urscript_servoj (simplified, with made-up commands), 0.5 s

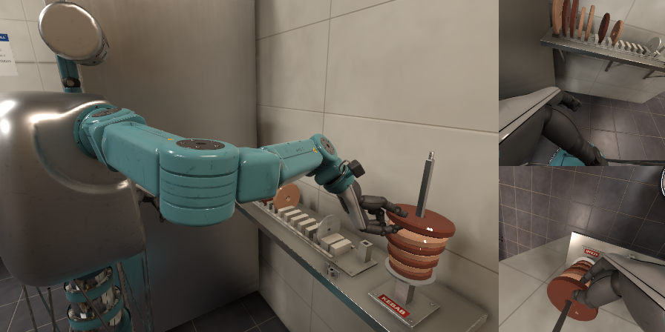R joints 109 100 -109 105 45 -62 -116, 424 -689 237, 67 -73 -14, -14 6 -99, 0, tips 16 41 124, 15 67 125, 6 45 63. L joints -23 15 -20 144 24 -79 53, 228 50 55, -29 -70 -65, -90 -3 44, 96, tips 15 12 123, 21 -106 124, 4 -106 125. Torso joints 314. Base. Camera -135 -791 509, 70 65 -31, 68 -73 -2
right: servoj([1.9039, 1.7445, -1.8966, 1.8316, 0.7837, -1.0818, -2.0321])
right: rq_move(254)
right: set_thumb([0.016, 0.041, 0.124])
right: set_index([0.015, 0.067, 0.125])
right: set_middle([0.006, 0.045, 0.063])
left: servoj([-0.3949, 0.2671, -0.3451, 2.5154, 0.4257, -1.3741, 0.9312])
left: rq_move(0)
left: set_thumb([0.015, 0.012, 0.123])
left: set_index([0.021, -0.106, 0.124])
left: set_middle([0.004, -0.106, 0.125])
set_torso([0.314])
set_base([0.000, 0.000, 0.0000])

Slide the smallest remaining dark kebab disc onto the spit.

right: servoj([1.9048, 1.7454, -1.8956, 1.8324, 0.7825, -1.0813, -2.0320])
right: rq_move(245)
right: set_thumb([0.016, 0.038, 0.124])
right: set_index([0.015, 0.069, 0.125])
